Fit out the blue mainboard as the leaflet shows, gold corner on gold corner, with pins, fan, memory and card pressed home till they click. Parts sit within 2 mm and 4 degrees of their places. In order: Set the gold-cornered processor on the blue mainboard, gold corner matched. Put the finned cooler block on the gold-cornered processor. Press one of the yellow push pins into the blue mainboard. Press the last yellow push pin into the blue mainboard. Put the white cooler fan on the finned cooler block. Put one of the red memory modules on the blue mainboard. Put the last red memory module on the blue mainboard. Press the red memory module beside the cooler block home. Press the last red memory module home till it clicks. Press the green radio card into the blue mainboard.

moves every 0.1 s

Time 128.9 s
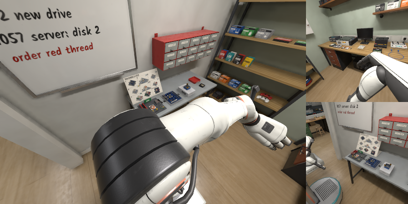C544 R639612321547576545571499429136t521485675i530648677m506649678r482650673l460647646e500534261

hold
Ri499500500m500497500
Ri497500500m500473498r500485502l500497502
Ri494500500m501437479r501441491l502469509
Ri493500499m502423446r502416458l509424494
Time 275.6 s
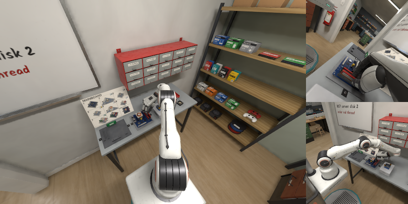C545 R491705423482598489418479447001t522556676i534579678m509579677r486560580l469559572e524600361

R500504499
R500504499
R500502499
hold
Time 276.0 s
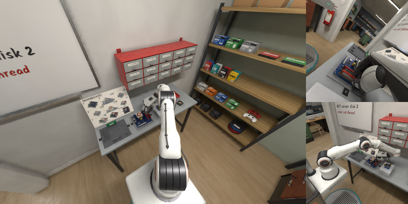C545 R491706423482598489418479447001t522556676i534579678m509579677r486560580l469559572e524602361

hold
Rt501496499i500499500m500499500l502500500
Rt502497499i500499500m500499500
Rt502497499i499500500m499500500
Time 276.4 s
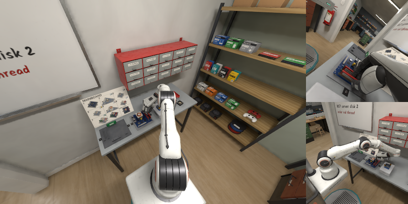C545 R491706423482598489418479447005t522553676i534579678m509579677r486560580l470559572e524601361

R500500499t502496499i500500499m500501500
Rt501494499
Rt499491500i501500500m501500500
Rt498495501
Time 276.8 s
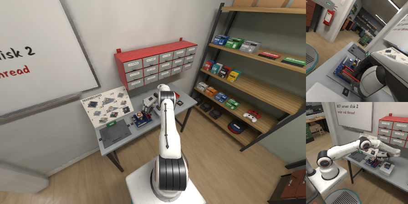C545 R490707423482598489418479447013t523545675i534579678m509579677r486560580l470559572e524602361

Rt497498501
Rt498501501
hold
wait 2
R500493499
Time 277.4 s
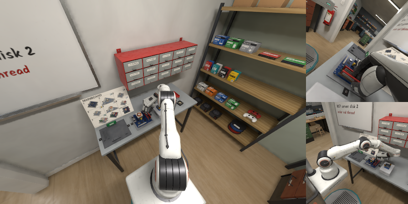C545 R491706423482598489418479447012t521545676i534579678m510579677r486560580l470559572e524602361

R500486499
R500483499
R500487499
R499493499
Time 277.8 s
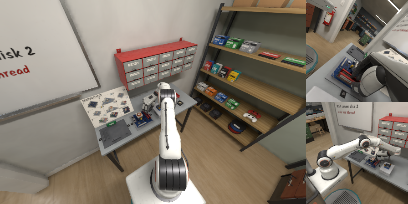C545 R491701423482598489418479447012t521545676i534579678m510579677r486560580l470559572e524598360

hold
hold
hold
R500496498500505499500t500502500i499507500m499507500r500497514l500496511
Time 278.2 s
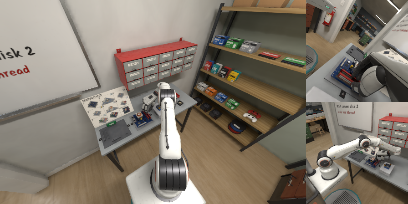C545 R490701423482598489418479447012t521545676i534579678m510579677r486560580l470559572e524598360

R500492498501510498500t500496500i499512500m499513500l501497511
R499488498501514498500t500490500i500517500m500517500
R498487497501516498500t500485500i500518500m500518500r500500503l500500503
R498488497501517497500t500483500i500518500m500517500l500500502
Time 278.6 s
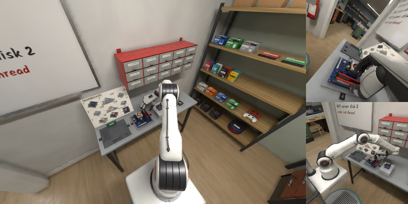C545 R490696423484598494407483467044t521534676i534599678m509599677r486557594l470556584e525585356

R498489497502518497500t500482500i500518500m500518500
R498491497502518498500t500483500i500516500m500516500
R499493496501517498500
R499496497501517497500
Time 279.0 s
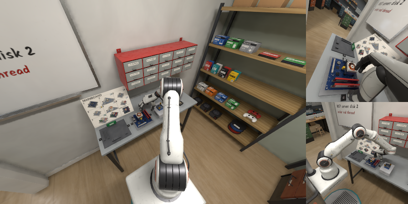C545 R489694422487599499401487493080t521516676i534617678m509617677r486557594l470556585e526572349

R498497497502517497500
R497497497502517498500
R498497497501517498500
R498498497501517497500
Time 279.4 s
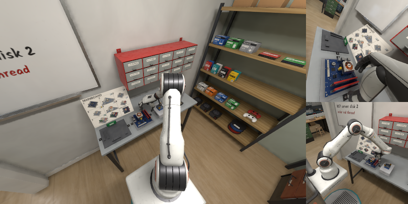C545 R488693422491600503402491519082t521515676i534618678m509618677r486557594l470556585e525563343

R498499497501517497500
R498499497502516497500
R498499498502517497500
R498499498501517497500
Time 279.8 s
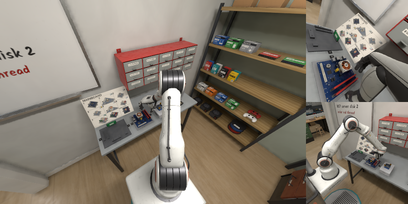C544 R488693422497600507410494544082t521515676i534618678m509618677r486557594l470556585e522556337

R498500497501517498500
R498500497502517498500
R498500497502516497500
R498500498501515497500
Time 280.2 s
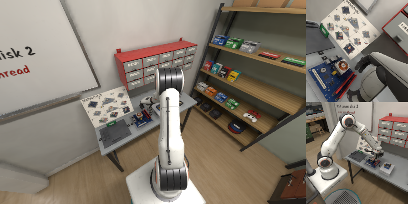C544 R487694421502600508424496565082t521515676i534618678m509618677r486557594l470556585e519552332

R498502498501513497500
R498503498501512498500
R498504498501511498500
R498504498501511498500
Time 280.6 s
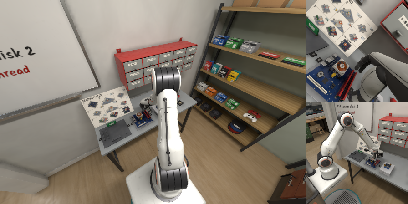C544 R486696421507599508438498578082t521515676i534618678m509618677r486557594l470556585e515550330

R498504498501510498500
R499504498501509498500
R499504498501508498500
R499504499501508499500
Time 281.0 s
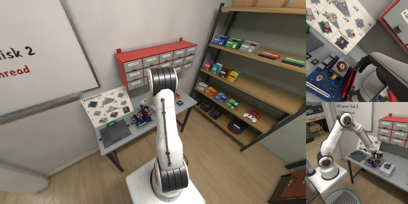C544 R486698420510599508449498586082t521515676i534618678m509618677r486557594l470556585e512550329

R499503499501508499500
R500503499500506499500
R500502498500503499500
hold
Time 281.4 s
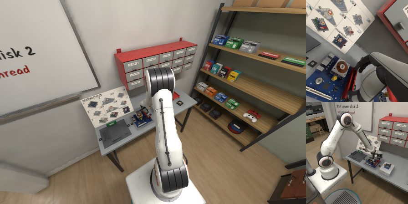C544 R486699420512599507456499590082t521515676i534618678m509618677r486557594l470556585e510551330

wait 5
R501499499
hold
hold
hold
R499502500
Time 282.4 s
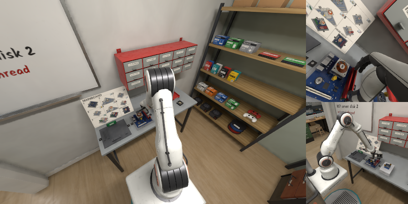C544 R486699420512599508455499590082t521515676i534618678m509618677r486557594l470556585e510551330

R498505501501500499500
R499507501
R500506500
R501505499
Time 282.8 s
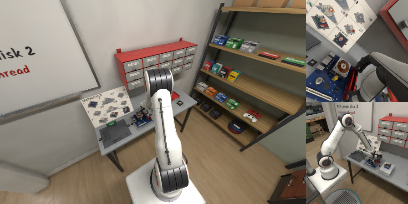C544 R485702421513599508455498590082t521514676i534618678m509618677r486557594l470556585e509553332

R501505498
R501507497m500500501
R502510497
R502513497t501501501i500501501
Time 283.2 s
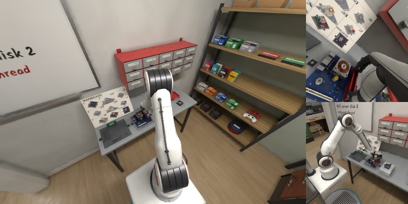C544 R485703421513599509455497589083t521514676i533617677m509618678r486557594l470556585e509553333

R503515497t501502501
R503516497
R503514497i501502501
R503508497t502503500
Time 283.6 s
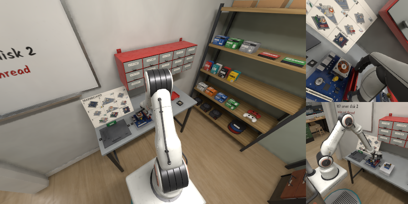C544 R485703421513599509455498589082t521514677i533617678m509618678r486557594l470556585e509553333

R502502498t502504500i501503501
R502500499
Rt501501500
Rt499499500i500503500
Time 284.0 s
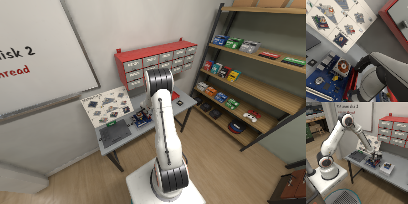C544 R485702421513599509455498589080t522517677i534617679m509618678r486557594l470556585e509553332

Rt499498500i500502499
R501500499
R501496499i500502499
R503492501
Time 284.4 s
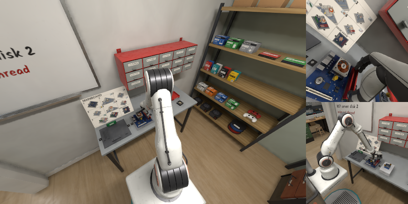C544 R486702420513599508455498589082t521515677i534620678m509618678r486557594l470556585e509552331

R510493506i500499500
R516499509
R512504507
R505506502i500499500
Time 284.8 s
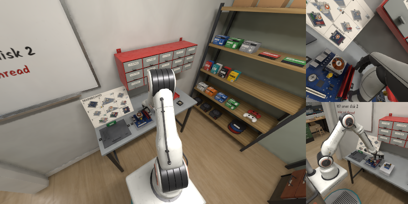C545 R490702424513599508455498589082t521515677i534618678m509618678r486557594l470556585e512553332

R501505499
R500504498
R501507497
R501510497
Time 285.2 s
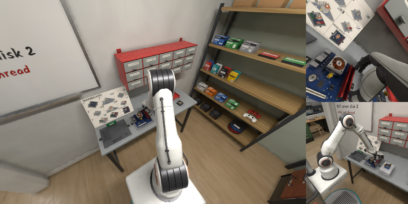C544 R490703424513599509455498589082t521514677i534617678m509618678r486557594l470556585e511554334

R502513497t501501500
R503515497t501502500i500501501
R503516496
R503514497t501503500
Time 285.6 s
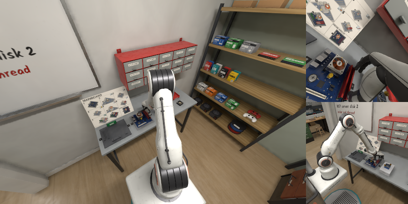C544 R490703424512599509455497589083t521513676i534617678m509618678r486557594l470556585e511554334

R503507497
R502501498
R502500499
hold
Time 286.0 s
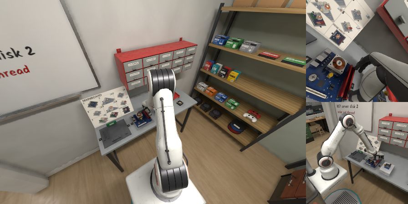C544 R490702424512599509455498589081t522516676i534618678m509618678r486557594l470556585e512553333

R501500499t500499500
hold
R500497499t500503500i500498500m500497500
R499485498t500509500i500492500m500491500
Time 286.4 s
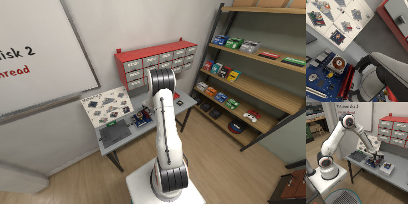C545 R490702423513599508455498590079t522517676i534617678m509616678r486557594l470556585e512553333

R495472497t500512501i500489500m500488500
R486475494499500502500t500511500i500488499m500488499
R476487491497499505500t500510500i500487500m500487500
R471494490496499507500t500510500i500487500m500489500
